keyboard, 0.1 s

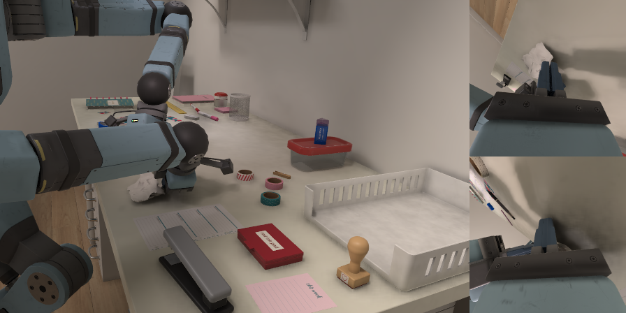R -122 326 777, -27 72 64, 27 69 -67, 0. L -182 293 791, -4 89 -46, 49 41 77, 1. Camera 341, 2 32 95, 100 -6 0

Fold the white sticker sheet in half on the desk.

L> a3 r3 s2 i2 l3 x1
